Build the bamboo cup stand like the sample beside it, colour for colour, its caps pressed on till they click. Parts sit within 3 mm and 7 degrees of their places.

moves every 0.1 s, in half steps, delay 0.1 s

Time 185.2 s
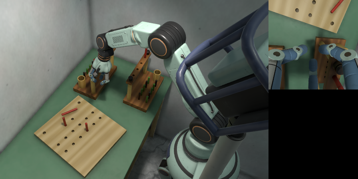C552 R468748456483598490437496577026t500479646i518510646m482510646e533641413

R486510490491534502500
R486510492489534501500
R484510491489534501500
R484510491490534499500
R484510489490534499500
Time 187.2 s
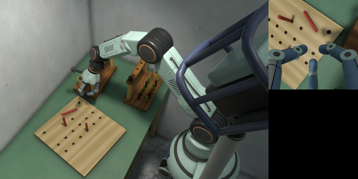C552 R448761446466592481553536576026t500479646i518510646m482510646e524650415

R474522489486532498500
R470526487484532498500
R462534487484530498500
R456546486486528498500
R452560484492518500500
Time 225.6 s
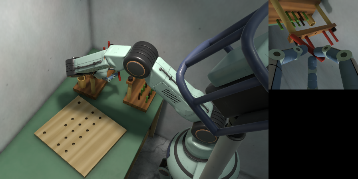C552 R491733465571551548524418552013t500479646i510504643m489504643e513655404

R537474539532514513500
R545472546532514513500
R561476555524512511500
R575484559517508507500
R575500544510504503500
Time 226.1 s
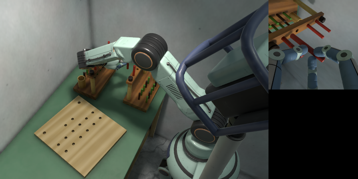C552 R506727478572546552538411527013t500479646i510504643m489504643e521648408

R564516522
R539528509
R516530501
R502520499
hold
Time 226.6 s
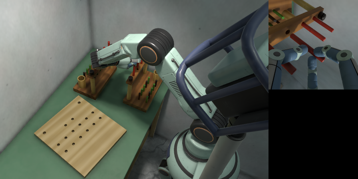C552 R515732481572546552538411525013t500479646i510504643m489504643e524647411

hold
hold
R502504501
R502508501
R502510501
R502512501
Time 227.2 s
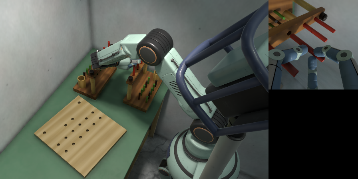C552 R516733481572546552538411525013t500479646i510504643m489504643e523648411

R502512501
R500512500
R498510499
R498510499
R500512500
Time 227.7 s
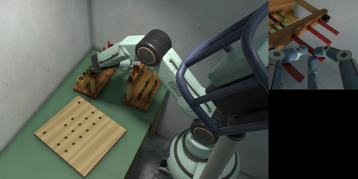C552 R516736481572546552538411525013t500479646i510504643m489504643e522650412

R500512500
R500510500
hold
hold
R500500500
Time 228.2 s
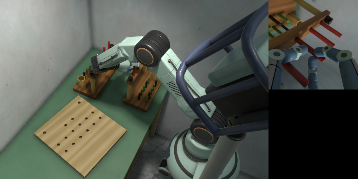C552 R515739481572546552538411525013t500479646i510504643m489504643e522651412

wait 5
Ri496499498m504499498
R500498500i499500500m501500500
Rt500498500i502501500m498501500
R500498500
R497494497t500499500
R493486496i505504502m495504502
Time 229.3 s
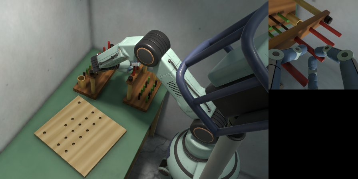C552 R515738481572546552538411525016t500478646i512505643m488505643e522650412

R495478496t500499500i506505503m494505503
R498470499t500499500i506505503m494505503
R500450500i505503502m496503502
R499432496i503502501m497502501
R496424478
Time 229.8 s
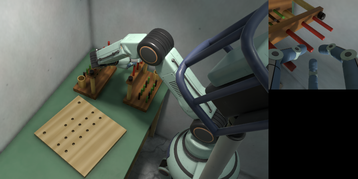C552 R515729480572546552538411525027t500477646i518510646m482510646e524647410

R491426458501500498500
R488432438
R488440426501502496500
R488450426501502498500
R490460433500500500500
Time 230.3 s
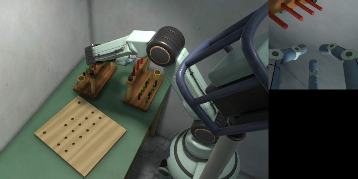C552 R512709464573545552537411525029t500477646i519511646m480511646e531635398

R493472452
R497482468
R498492485500502500500
hold
hold
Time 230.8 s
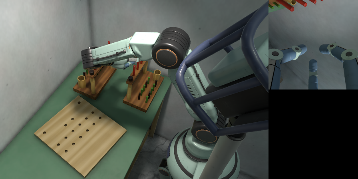C552 R511705456572545552537411525029t500477646i519511646m480511646e533632394

hold
hold
hold
hold
hold
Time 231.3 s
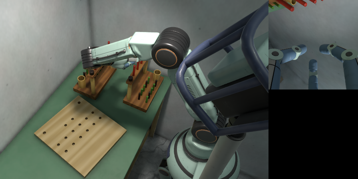C552 R511705456573545552537411525029t500477646i519511646m480511646e533632394

hold
hold
hold
hold
hold
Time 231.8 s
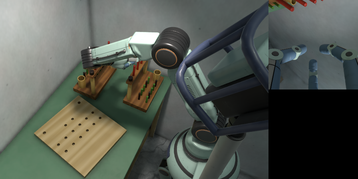C552 R511705456573545552537411525029t500477646i519511646m480511646e533632394

done
